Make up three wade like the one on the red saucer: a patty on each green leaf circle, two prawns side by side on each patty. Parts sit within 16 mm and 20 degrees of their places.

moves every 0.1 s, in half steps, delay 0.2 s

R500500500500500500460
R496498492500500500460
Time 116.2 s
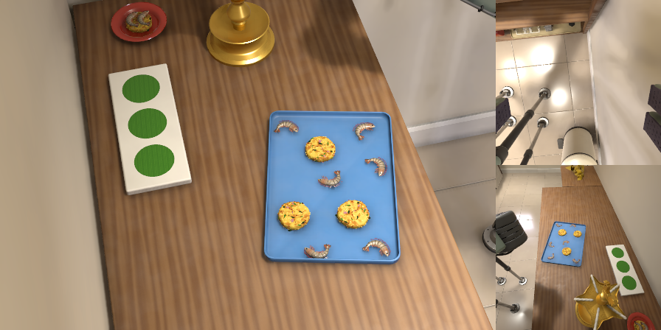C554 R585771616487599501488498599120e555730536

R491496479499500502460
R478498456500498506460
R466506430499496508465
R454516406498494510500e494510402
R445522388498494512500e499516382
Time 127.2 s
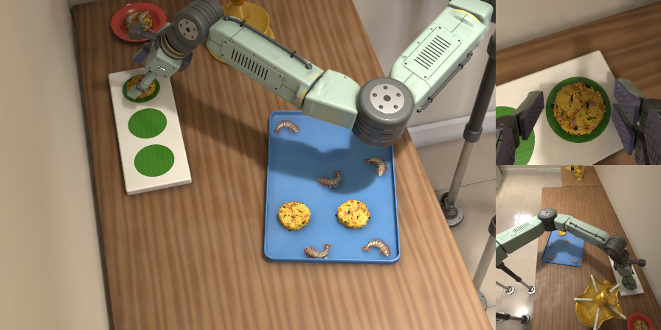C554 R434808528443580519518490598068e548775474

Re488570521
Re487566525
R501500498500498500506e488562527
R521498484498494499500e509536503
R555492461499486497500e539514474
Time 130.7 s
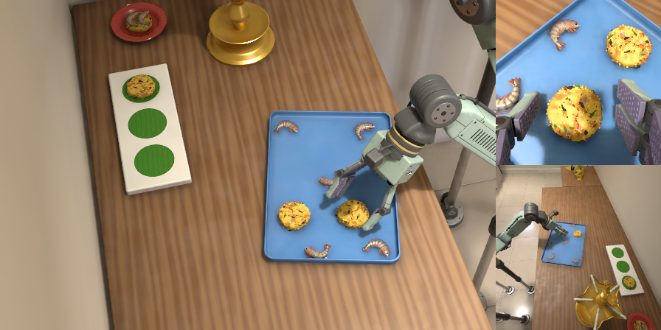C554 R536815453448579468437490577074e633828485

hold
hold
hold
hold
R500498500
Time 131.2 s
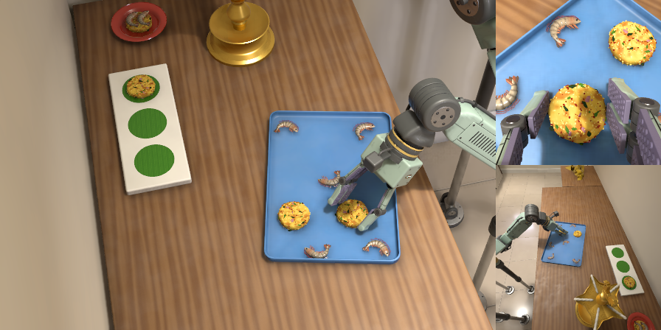C554 R536816453448579468437490577056e633829486

R500490500e504486489
R500478500e510470478
R501466498e516454468
R500462500e509456469
R500474500500500500500
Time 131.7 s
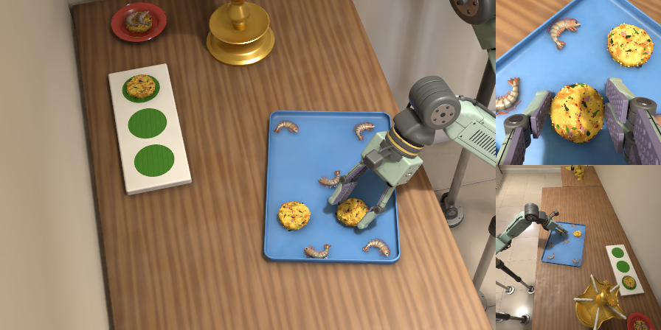C554 R536813453449580468437490577053e635823482

hold
R500500500
hold
R497498501
R486492503e502476484
R471484509500502500500e498456470
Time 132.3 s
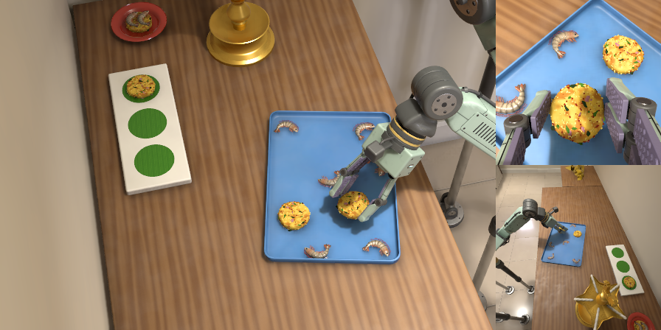C554 R536809453449579468436490577053e635820479

R442482519500506500500e472448455
R415484528500510500500
R391488536500512500500
R379490541500512500500
R372492542500512500500
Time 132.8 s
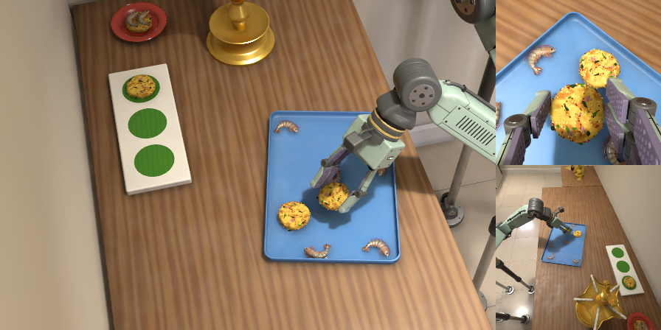C554 R522805458448580470440490579053e624809468

R372494542500512500500
R367496543499514502500
R367500543499514502500
R369504543499514502500
R369506543499514502500
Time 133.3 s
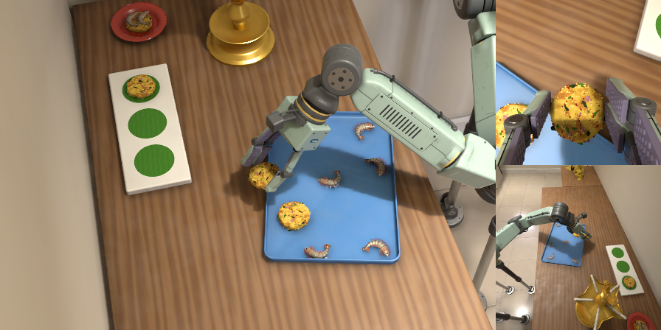C554 R489804468445580477449490586053e594800462

R372510540499512502500
R372512540499512502500
R384514538499512502500e412478525
R398516533499510504500e429482525
R430518521499508504500
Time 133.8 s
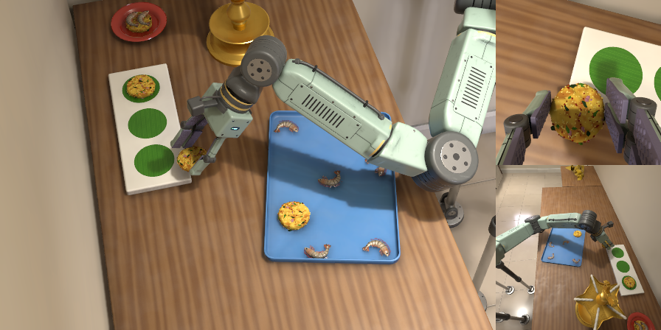C554 R456806480443580483459490591053e567794466

R457522514
R480524503
R493524502
R501518498
R501510498500502500515
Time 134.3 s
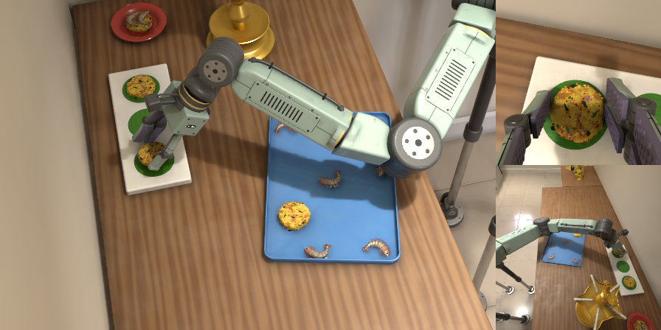C554 R442811484442580485463490593053e560794470

R501504498
R500502500500500500500
hold
hold
hold
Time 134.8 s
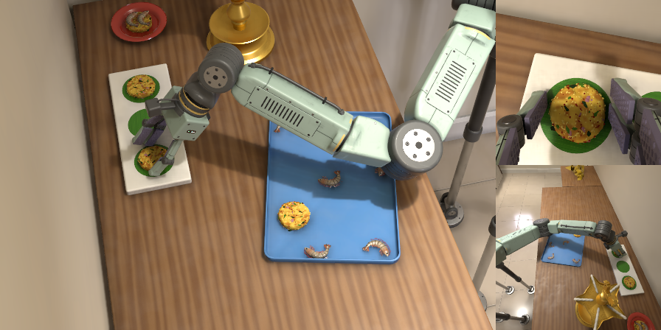C554 R442813484441580485464490593069e560795470

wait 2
R500486500
R503472499
R515466495500496500500
R530470488501490498500
R559474473501482498500
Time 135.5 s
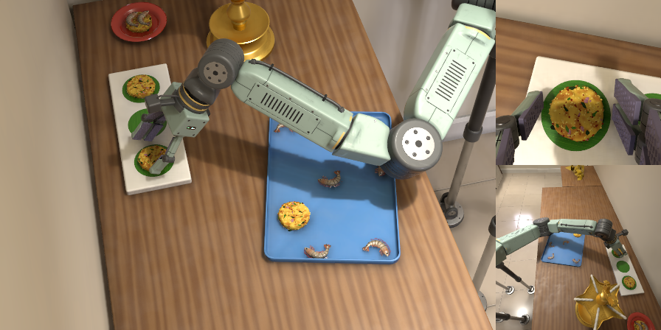C554 R443809484441580485463490592069e560793469

R587478462501474496500
R610484451501466496500
R624486446501460496500
R631492446501458496500
R633496445501456498500e588512481
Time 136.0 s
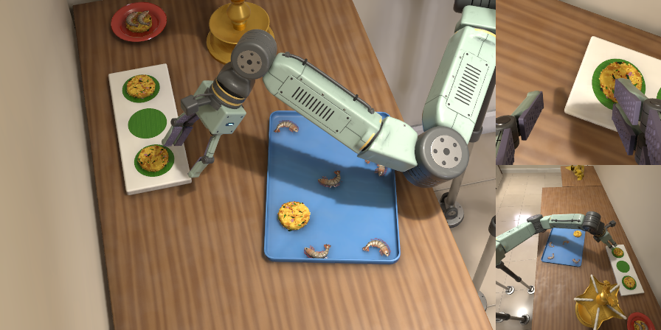C554 R466804474448581472442490581069e574794464

R634500443500456500500e602488478
R632506442498458499500e619458473
R619512448498462499500e616444479
R604516455498468499500e602458490
R573520469500476500500e570484500
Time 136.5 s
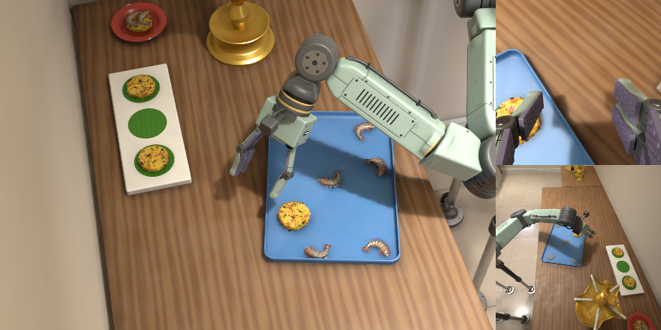C554 R500804460461580454417490554069e602790458

R546522481500484500500
R521516491
hold
hold
R500500500
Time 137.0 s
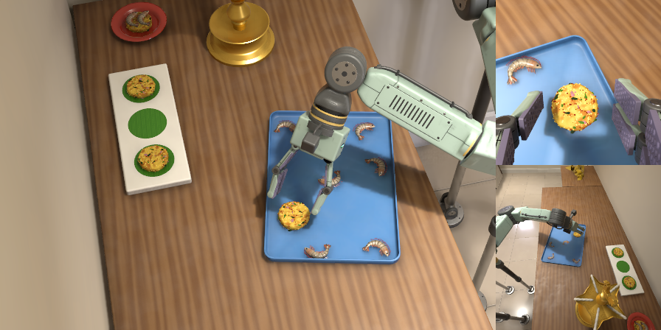C554 R511808455466580450411490544069e612789459

R500504500
R496520494
R493536489
R493540489
R496530494
R499518497
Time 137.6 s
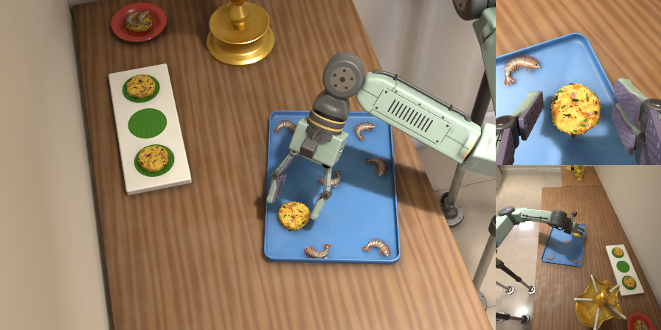C554 R510813453467580450411490544069e613792460

R500510500500500500483
hold
hold
R500500500
hold
